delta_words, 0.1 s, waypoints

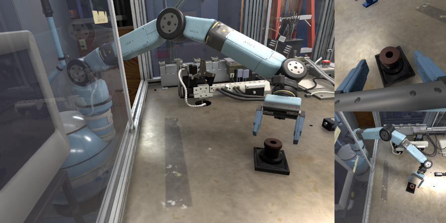R 282 331 511, -45 56 -70, -84 0 54, 94. Camera 408, -3 42 91, 100 8 0

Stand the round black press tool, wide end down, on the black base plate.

R right 22 up 47 away 34 tipaway 0
